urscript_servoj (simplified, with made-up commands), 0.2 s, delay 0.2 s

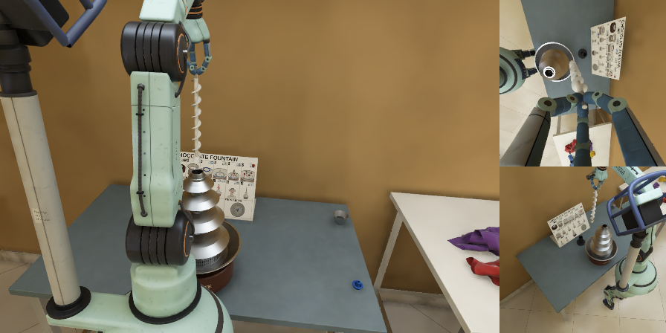R joints -4 2 64 0 98 38, 430 29 732, 19 2 -98, 81 -56 15, 2, tips 0 -8 145, 8 4 146, -8 5 146. Torso joints 313. Base. Camera -509 -226 913, 88 7 -47, 10 -99 4
servoj([-0.0666, 0.0281, 1.1222, 0.0031, 1.7127, 0.6632])
rq_move(252)
set_thumb([0.000, -0.008, 0.145])
set_index([0.008, 0.004, 0.146])
set_middle([-0.008, 0.005, 0.146])
set_torso([0.313])
set_base([0.000, 0.000, 0.0000])

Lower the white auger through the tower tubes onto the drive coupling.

servoj([-0.0336, -0.0843, 1.0829, 0.0179, 1.8834, 0.6373])
rq_move(224)
set_thumb([0.000, 0.011, 0.134])
set_index([-0.018, -0.008, 0.127])
set_middle([0.017, -0.010, 0.126])
